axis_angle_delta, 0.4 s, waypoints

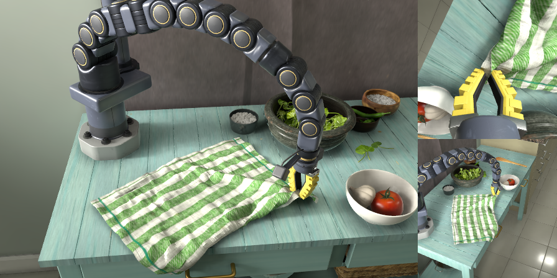R 525 111 57, 0 -1 -100, -98 18 0, 0. Camera 792 -529 669, -52 62 -58, 77 64 0

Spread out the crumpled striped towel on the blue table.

position: 1.2 -1.1 -3.0; rotation: 0.03 -0.02 -1.00 1.9; gripper: 3.0
